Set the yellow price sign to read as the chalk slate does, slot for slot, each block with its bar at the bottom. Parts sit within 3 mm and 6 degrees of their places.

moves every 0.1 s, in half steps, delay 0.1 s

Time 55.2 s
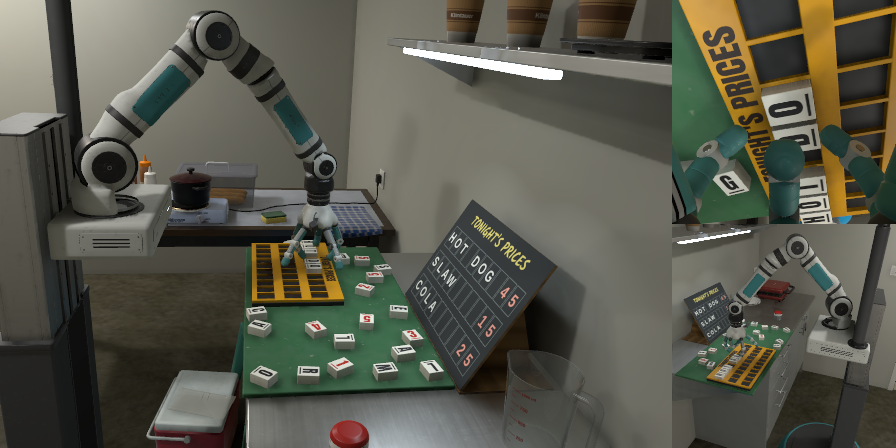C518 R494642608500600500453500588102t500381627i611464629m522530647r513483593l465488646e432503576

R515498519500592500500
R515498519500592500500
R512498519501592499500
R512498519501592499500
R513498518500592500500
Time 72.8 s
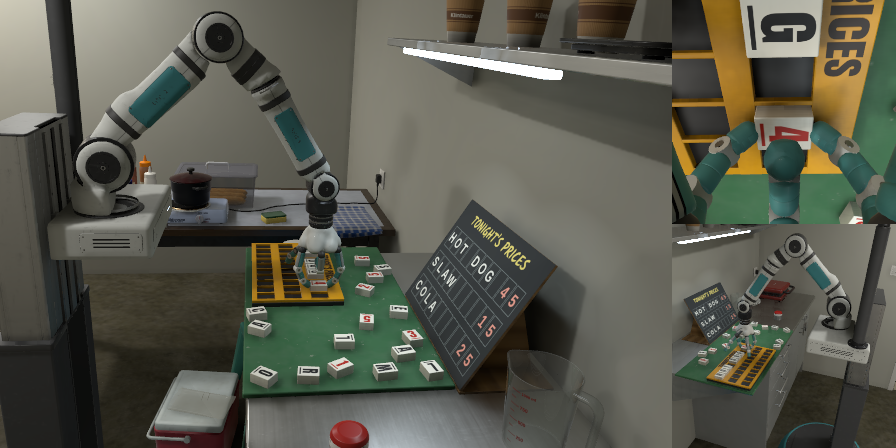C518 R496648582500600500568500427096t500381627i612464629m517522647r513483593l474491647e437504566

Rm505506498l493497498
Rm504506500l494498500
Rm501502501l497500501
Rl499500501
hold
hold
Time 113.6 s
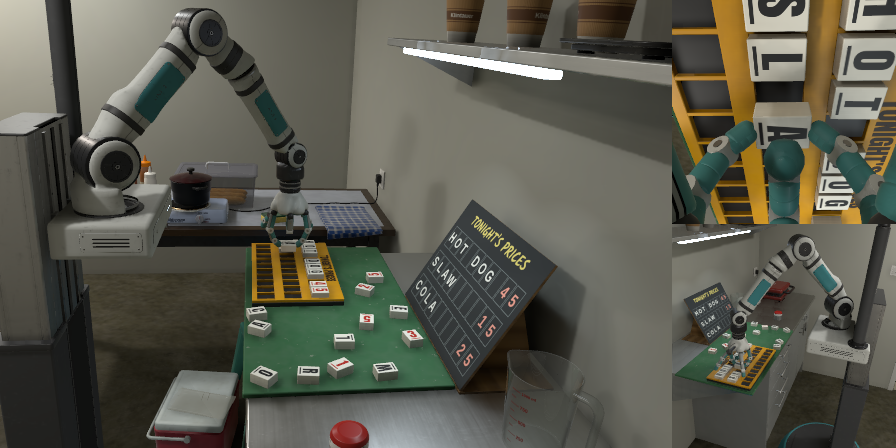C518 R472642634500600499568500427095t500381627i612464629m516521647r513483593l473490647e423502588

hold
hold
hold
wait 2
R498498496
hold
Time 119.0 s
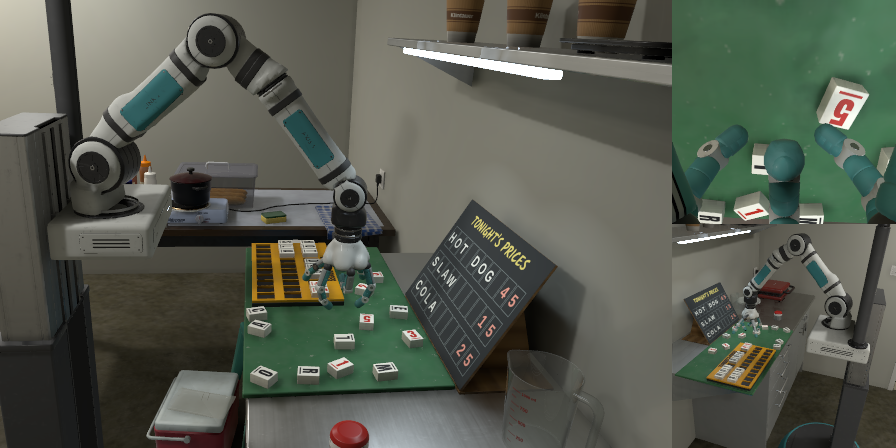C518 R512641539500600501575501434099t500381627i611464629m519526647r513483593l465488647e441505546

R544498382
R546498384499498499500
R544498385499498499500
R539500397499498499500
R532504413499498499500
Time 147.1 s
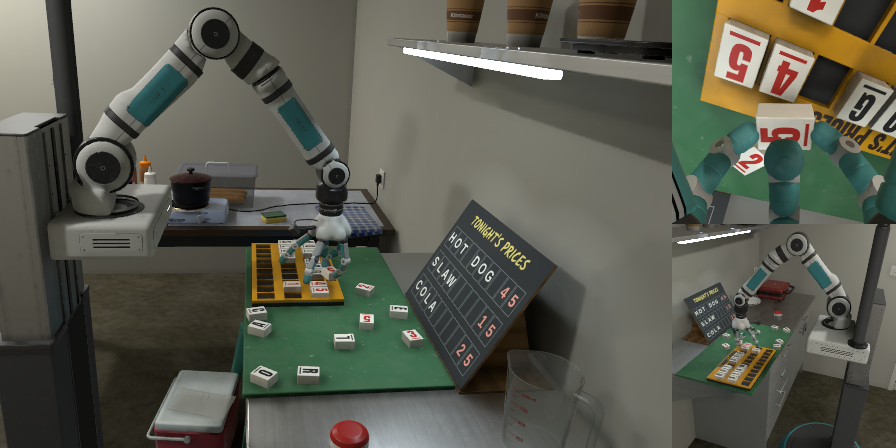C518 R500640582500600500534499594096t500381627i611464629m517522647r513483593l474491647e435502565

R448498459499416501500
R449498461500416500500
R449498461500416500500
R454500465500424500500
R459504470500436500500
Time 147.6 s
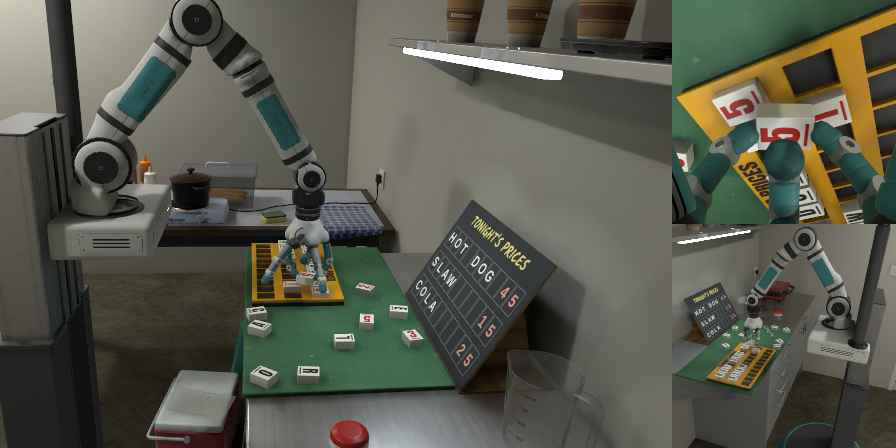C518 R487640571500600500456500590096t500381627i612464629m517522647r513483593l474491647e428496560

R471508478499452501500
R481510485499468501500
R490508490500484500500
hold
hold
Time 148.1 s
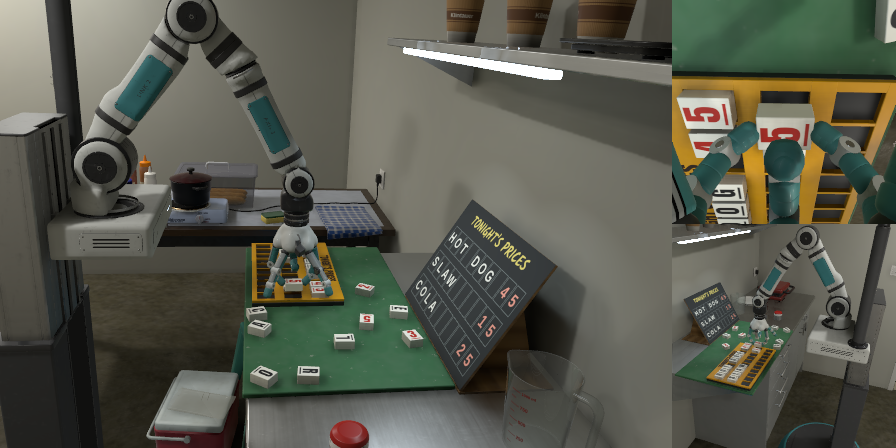C518 R481643567500600500429500571096t500381627i612464629m517522647r513483593l474491647e426494558

hold
R499508499
R499518499
R499520499
R499516499
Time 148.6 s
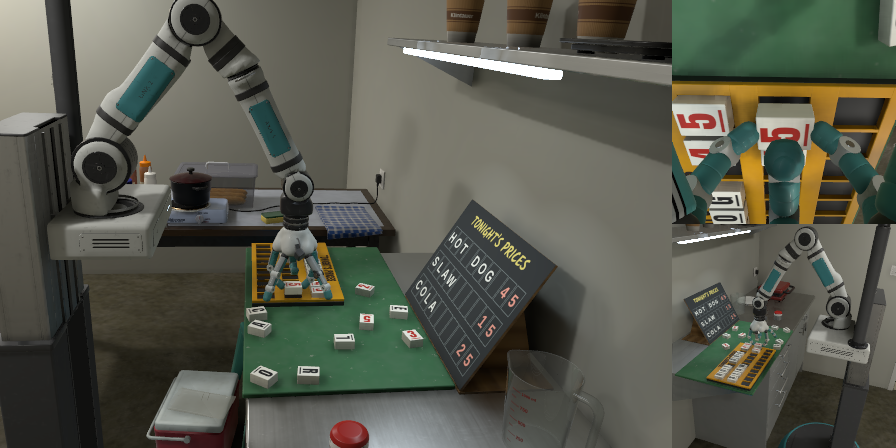C518 R481645567499600500429500571096t500381627i612464629m517522647r513483593l474491647e428496558

R499512499
R499508499
R499504499
Rm496499500l500501501
Rm494499500l500502501
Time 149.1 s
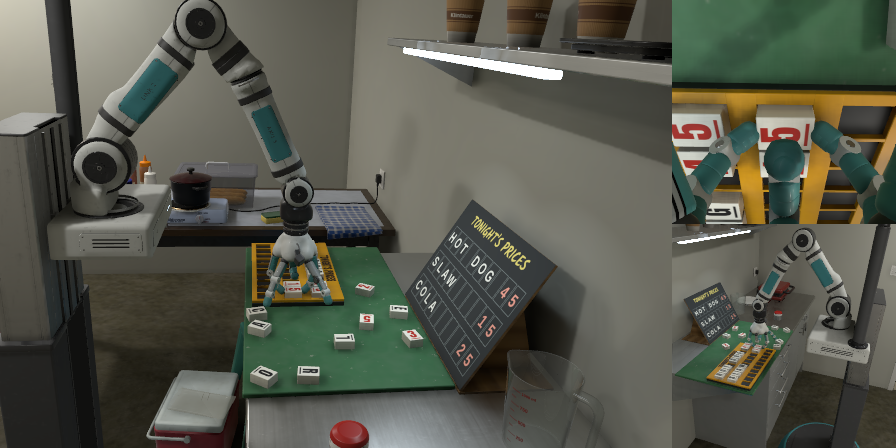C518 R481648567500600500429500571096t500381627i612464629m518522647r513483593l475491646e431497558

Rm492498500l501503501
Rm500504500l498501501
Rm504508499l497501500
Rm504507499l497500499
Rm506506499l498499498
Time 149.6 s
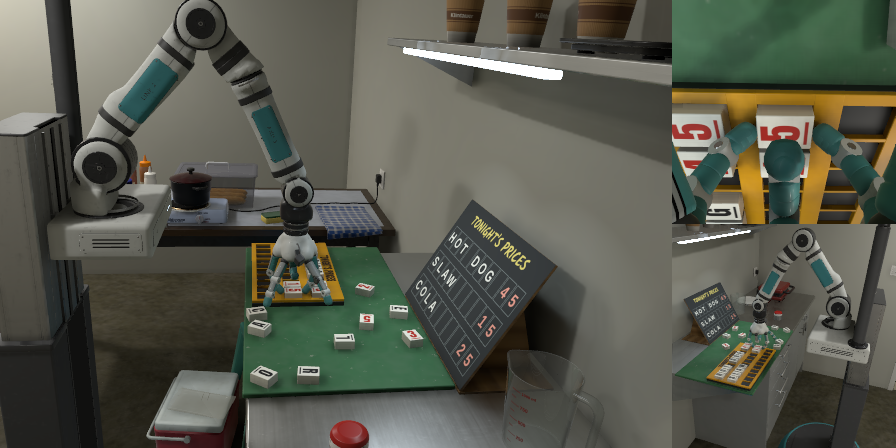C518 R481648567500600500429500571099t500381627i612464629m519527647r513483593l471491648e431497558

Rm503502500
Rm501500500
hold
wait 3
R499478499
R497458497
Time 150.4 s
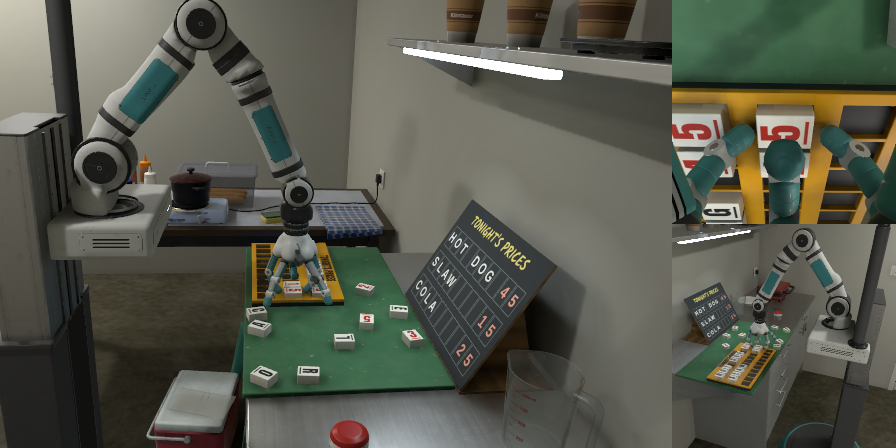C518 R481648567499600500429500571102t500381627i612464629m522530647r513483593l470490646e431497558

R491464492
R485482484500496500500
R476494470500492500500
R465498456500488500500
R448498441500486500500
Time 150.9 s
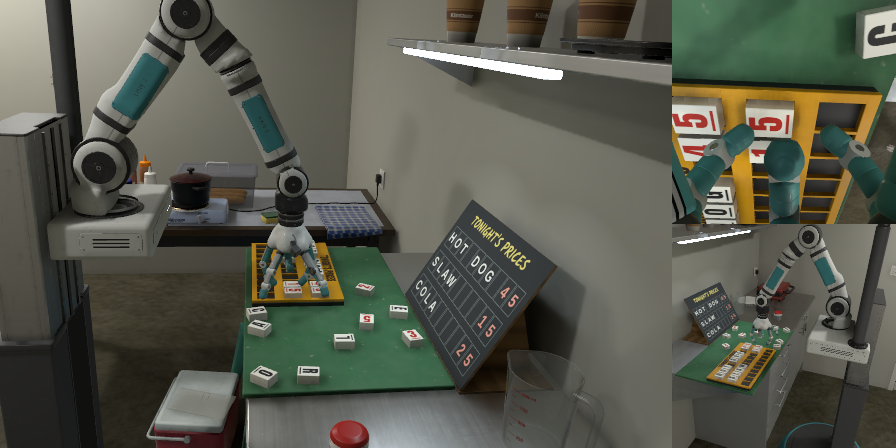C518 R477642563500600500427500568102t500381627i612464629m522530647r513483593l469490646e424493556

R441498434500484500500
R444502437500484500500
R453506445500484500500
R466512460500488500500
R477516475500494500500
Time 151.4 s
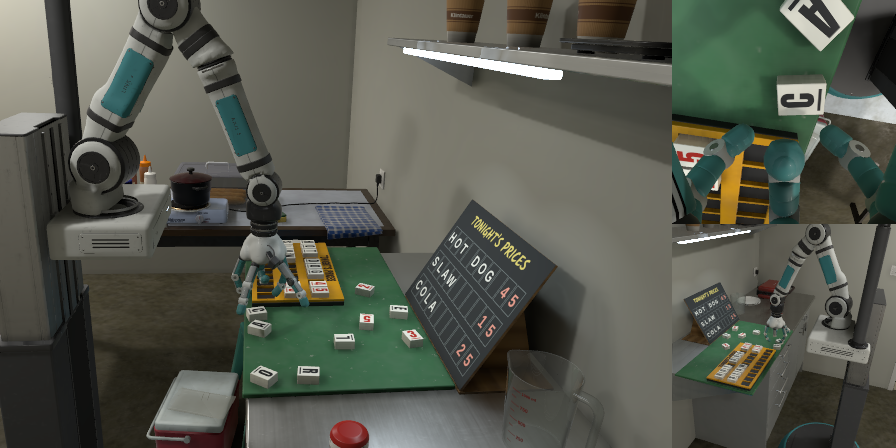C518 R464643547500600500417500556102t500381627i612464629m522530647r513483593l469490646e418489549

R487512488
hold
hold
hold
R500514497500498500500
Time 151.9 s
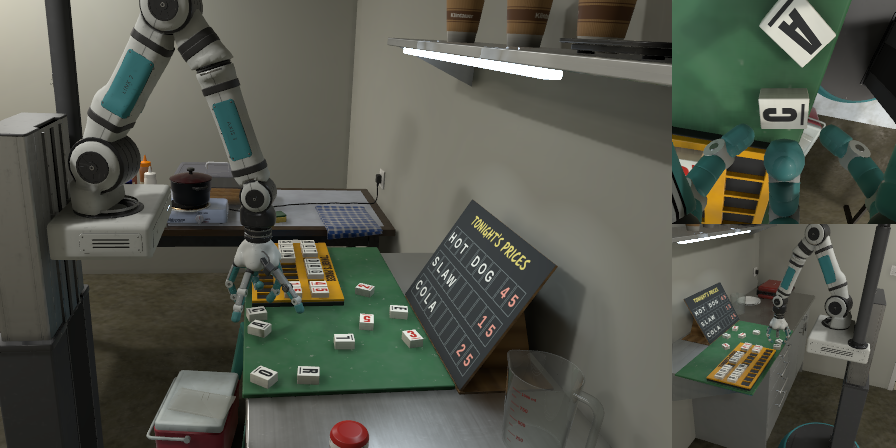C518 R462645545500600500416500555102t500381627i612464629m522530647r513483593l469490646e419490547

R503530497
R503530497
R501522499
hold
R497502500
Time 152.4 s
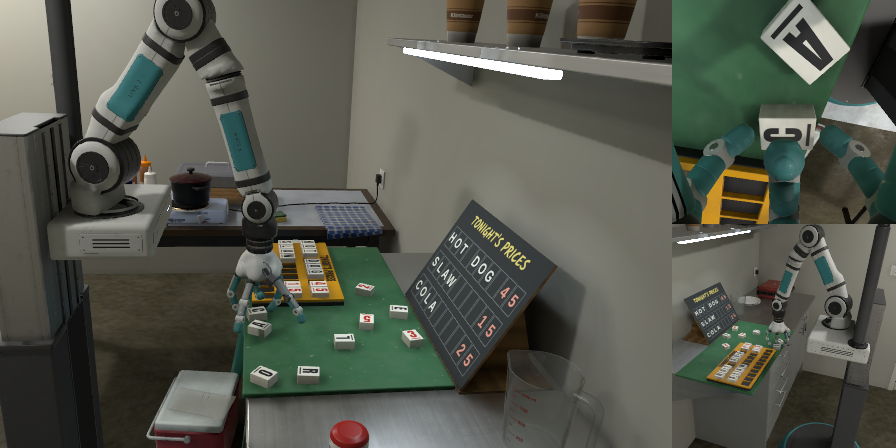C518 R463651544500600500416500554102t500381627i612464629m522530647r513483593l469490646e425493546

hold
hold
Rm494491500l505502500
hold
hold
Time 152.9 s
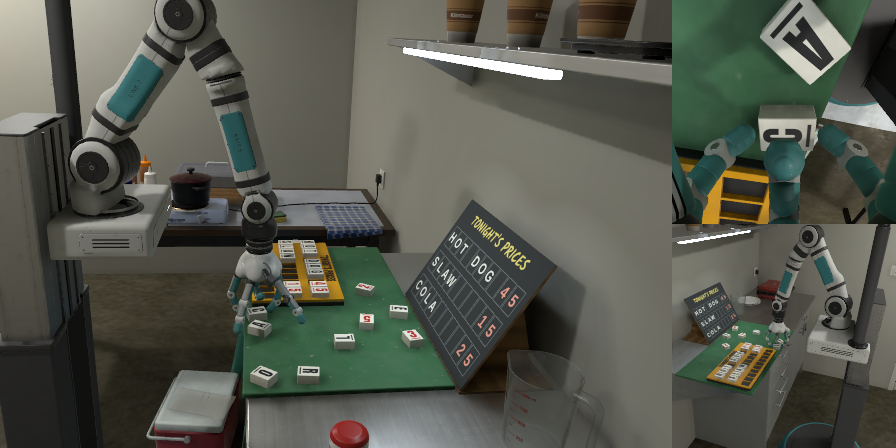C518 R463651544500600500416500554099t500381627i612464629m519526647r513483593l471491647e426494547

Rm497496499l503501500
Rm495495498l505501500
Rm493494497l507501499
Rm492493496l508502498
Rm491492495l509503496
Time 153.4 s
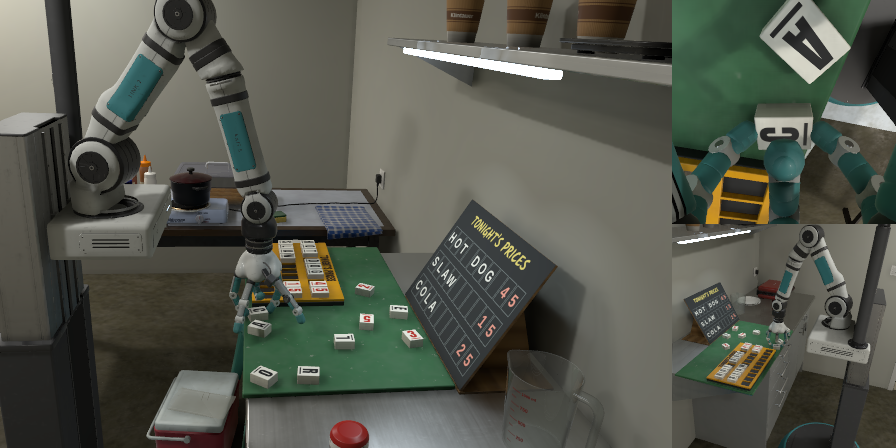C518 R463651544500600500416500554096t500381627i612464629m517522647r513483593l473490648e426494547

Rm490491494l510505495
Rm490491494l510506495
hold
hold
R499476499
R497456500
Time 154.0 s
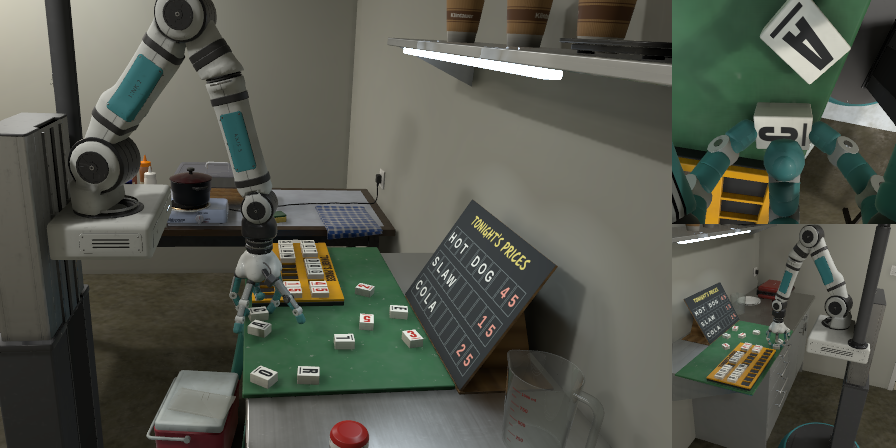C518 R463651544500600500416500554095t500381627i612464629m516522647r513483593l474490648e426494547

R496448510
R496452519
R498470514
R499490504500502500500
hold
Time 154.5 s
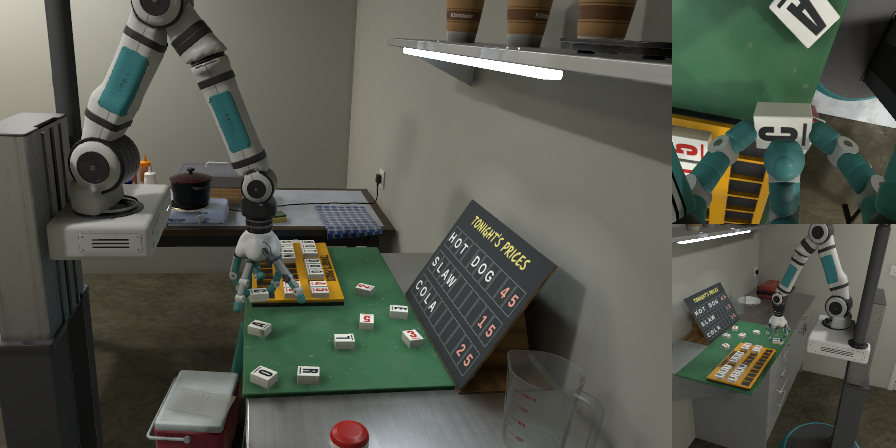C518 R462640547500600500416500554095t500381627i611464629m516521647r513483593l474489648e414488549

hold
R496498521
R495498547500502500500
R491498577500504500500
R491498598500506500500
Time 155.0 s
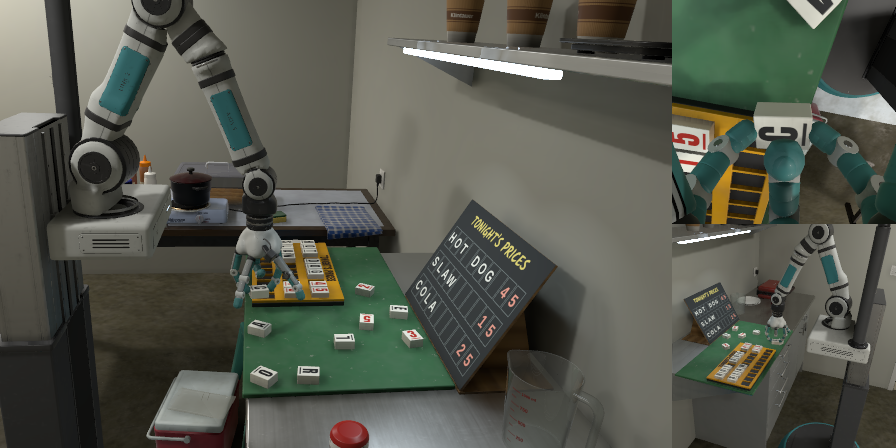C518 R462640552500600500417500555095t500381627i612464629m516521647r513483593l474489648e414488551

R490498614500508500500
R489500621503508500500
R487500622503508500500
R490498622501508501500
R490498622501508501500
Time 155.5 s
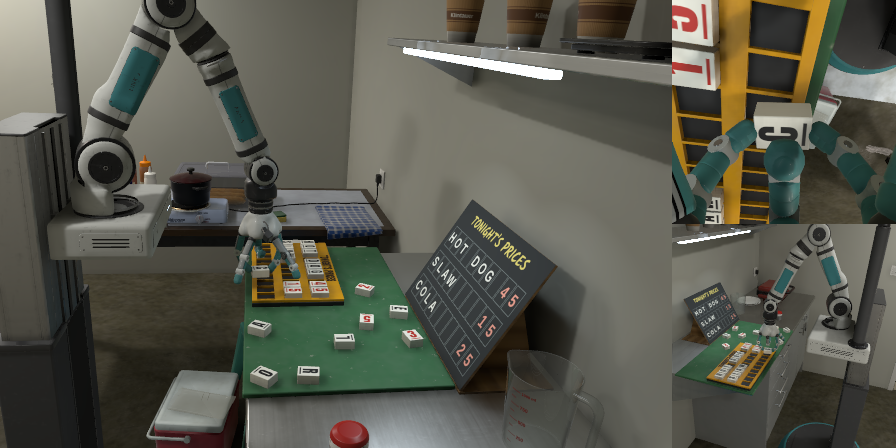C518 R459640583500600499421501561095t500381627i612464629m516521647r513483593l474489648e413488564

R490498622503508500500
R490498622503508500500
R489498621503508500500
R490498622503506500500
R489498621503506500500
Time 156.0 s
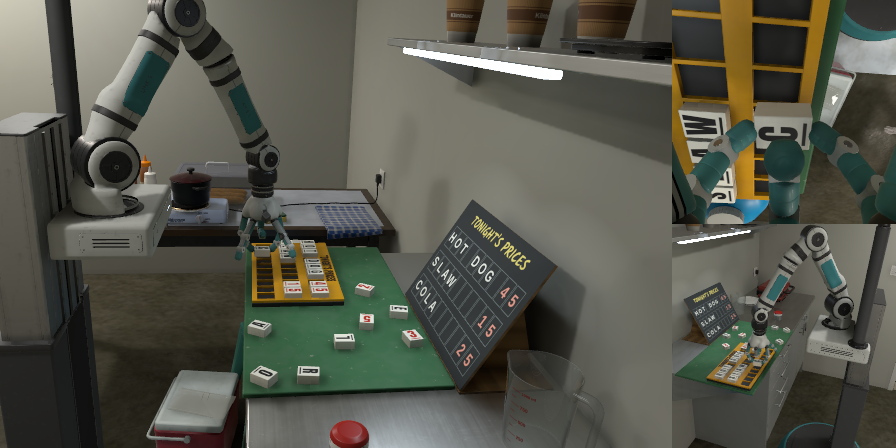C518 R456640617500600499426501567095t500381627i612464629m516521647r513483593l474489648e413493579

R491502609501508501500
R492504591501506501500
R494508565503504500500
R494508541
R496506519
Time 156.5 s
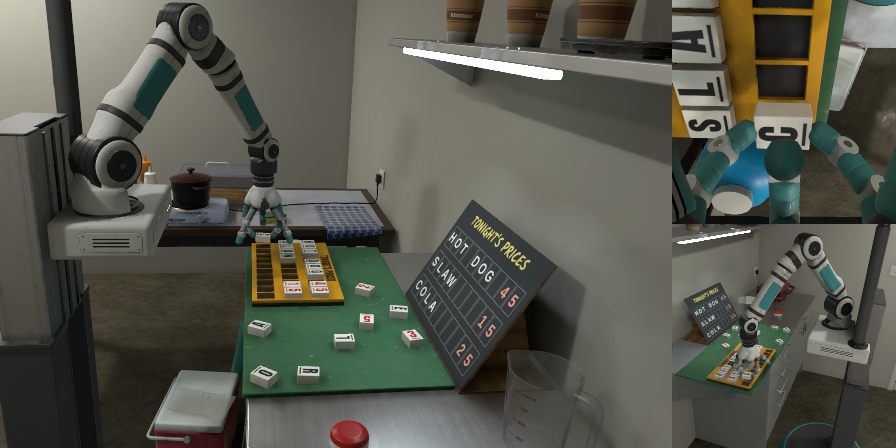C518 R453641645500600499430500571095t500381627i612464629m516521647r513483593l474489648e413500593

R499500504
hold
hold
R500508497
R500518497500502500500
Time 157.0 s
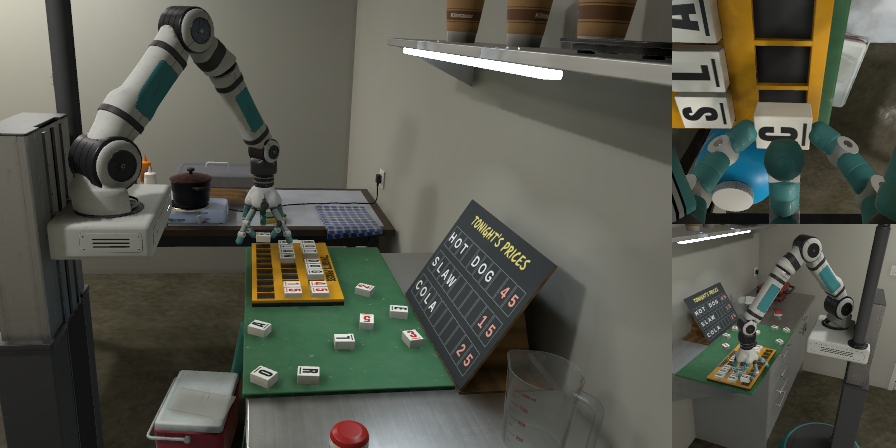C518 R453642647500600500430500571095t500381627i612464629m516521647r513483593l474489648e414501595

R500520497
R500516497
R498512496
R497508497
hold
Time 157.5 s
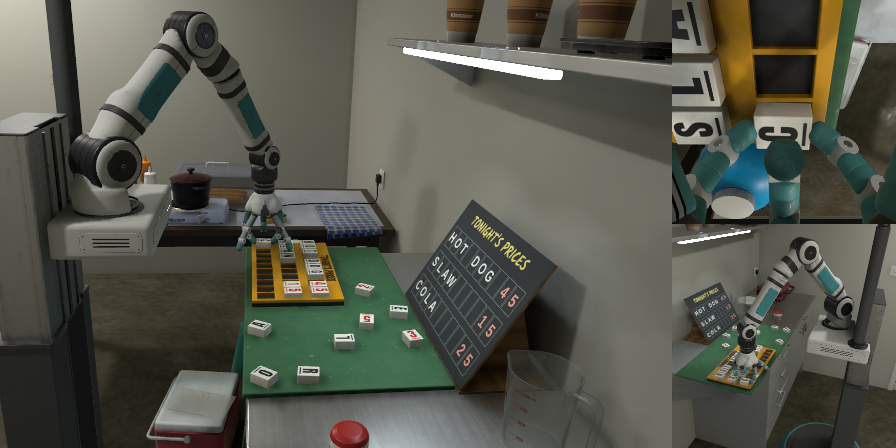C518 R453647647500600500430500572095t500381627i611464629m516521647r513483593l474490648e416504597

hold
hold
Rm506508500l496499500
Rm505506499l495498500
Rm505506498l494498500
Rm504506500l497499500
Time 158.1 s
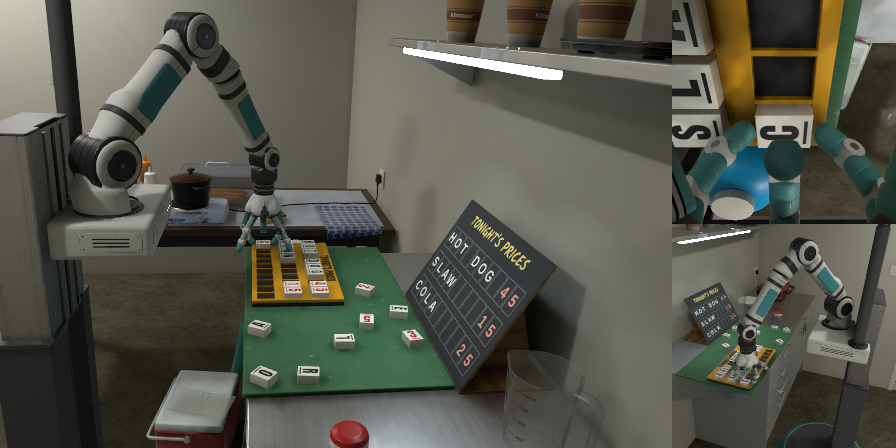C518 R453648647500600500430500572099t500381627i612464629m520526646r513483593l471489647e416504597

Rm502503501l500501500
hold
Rm499500501l501502499
Rl500501499
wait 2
R500478497
R498458496
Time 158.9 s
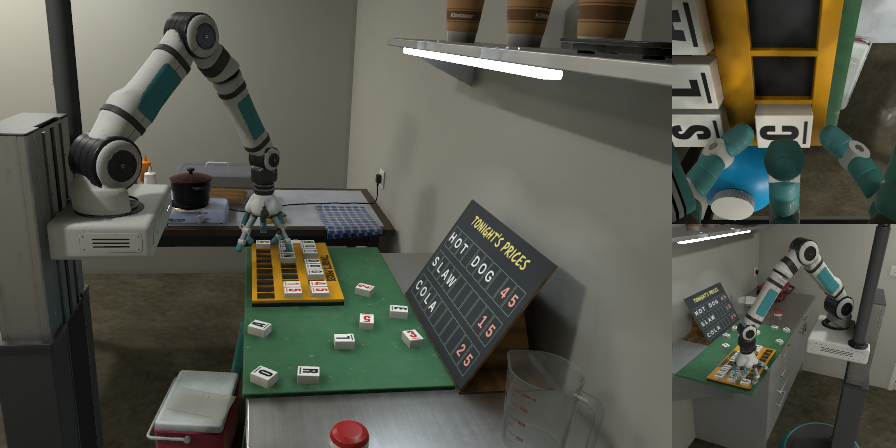C518 R453648647500600500430500572102t500381627i612464629m521530647r513483593l469490646e416504597

R500464486500508500500
R502482472500518500500
R505494445500536500500
R509498418500554500500
R510498389500572500500
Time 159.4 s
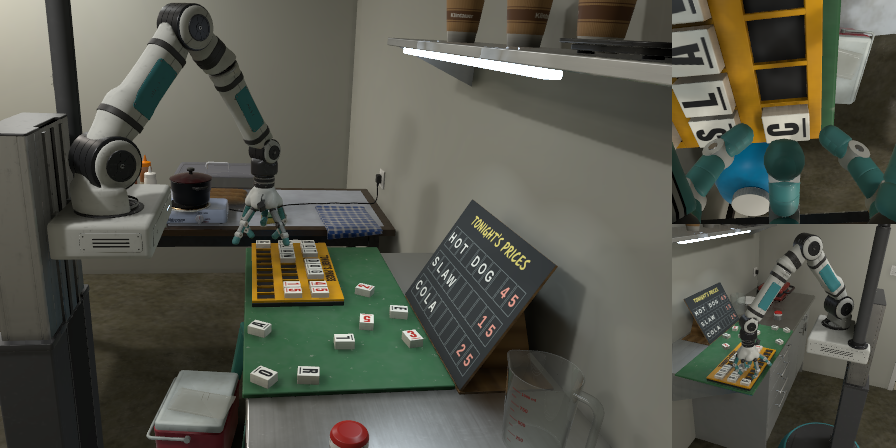C518 R454642641500600500442500581102t500381627i612464629m521530647r513483593l469490646e414499591

R511498371500584500500
R512498364499590499500
R514498365499592499500
R512498367500590500500
R514498365499590501500
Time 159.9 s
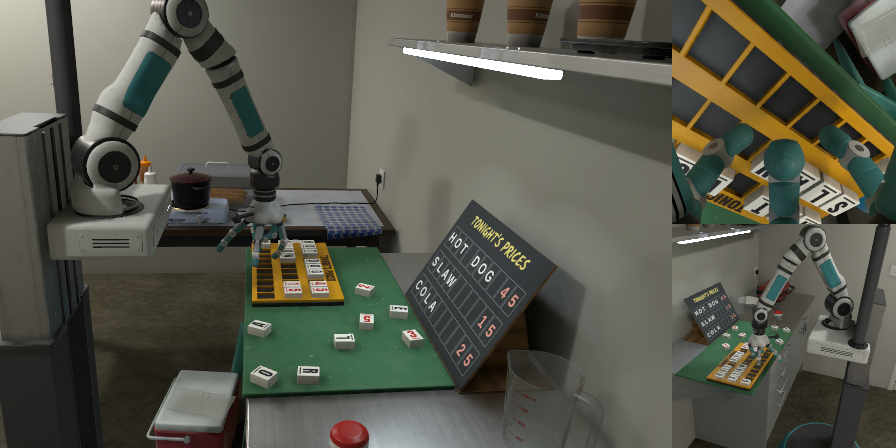C518 R458642607500600501517499598102t500381627i612464629m521530647r513483593l469490646e415492575

R514498365497590500500
R514498365497590500500
R514498365497590500500
R514498362497592500500
R514500362499592499500
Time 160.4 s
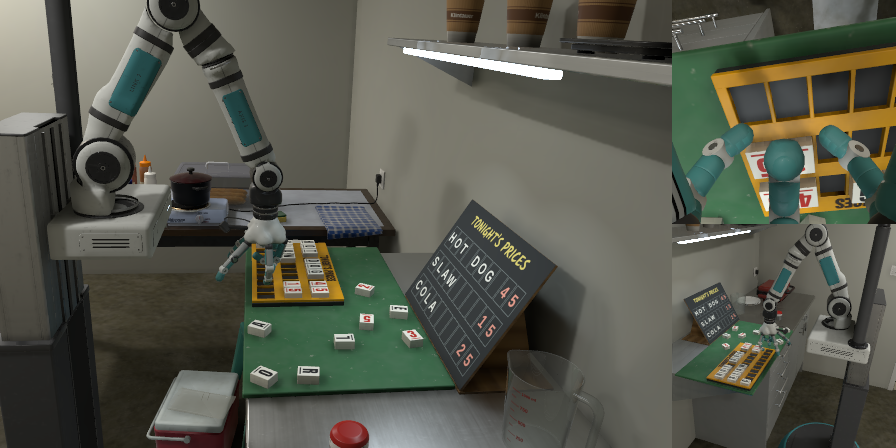C518 R463641571500600501586500550102t500381627i612464629m521530647r513483593l469490646e416489558

R515500364499590499500
R515498364497590500500
R515498364499590501500
R515500364499590501500
R515500364497590500500
